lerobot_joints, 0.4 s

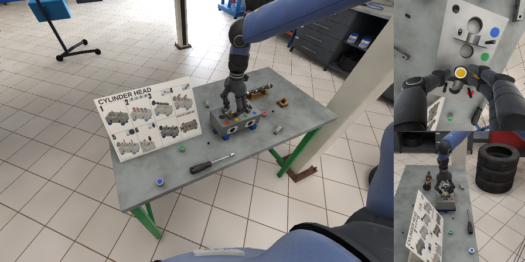R joints -60 141 41 108 -59 14 -54, 734 -326 949, -3 -3 -100, -90 -43 4, 36, tips 0 -30 177, 15 28 178, -15 30 178. Torso joints 726. Base. Head -12 49. Camera 133 -23 1538, 64 -13 -76, -21 -98 0
{"j1.pos": -60.1, "j2.pos": 141.1, "j3.pos": 40.9, "j4.pos": 107.5, "j5.pos": -58.6, "j6.pos": 13.9, "j7.pos": -53.5, "grip.pos": 24, "thumb_x.pos": 0.0, "thumb_y.pos": -29.5, "thumb_z.pos": 176.6, "index_x.pos": 15.2, "index_y.pos": 28.1, "index_z.pos": 178.1, "middle_x.pos": -15.2, "middle_y.pos": 30.2, "middle_z.pos": 177.9, "t1.pos": 725.8, "forward.pos": 0.0, "left.pos": 0.0, "turn_left.pos": 0.0, "pan.pos": -12.0, "tilt.pos": 49.0}

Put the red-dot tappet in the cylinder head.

{"j1.pos": -58.9, "j2.pos": 140.7, "j3.pos": 41.1, "j4.pos": 107.9, "j5.pos": -59.4, "j6.pos": 14.7, "j7.pos": -53.7, "grip.pos": 25, "thumb_x.pos": 0.0, "thumb_y.pos": -30.4, "thumb_z.pos": 176.6, "index_x.pos": 15.2, "index_y.pos": 29.3, "index_z.pos": 178.0, "middle_x.pos": -15.2, "middle_y.pos": 29.7, "middle_z.pos": 177.8, "t1.pos": 724.8, "forward.pos": 0.0, "left.pos": 0.2, "turn_left.pos": 0.0, "pan.pos": -11.9, "tilt.pos": 49.0}
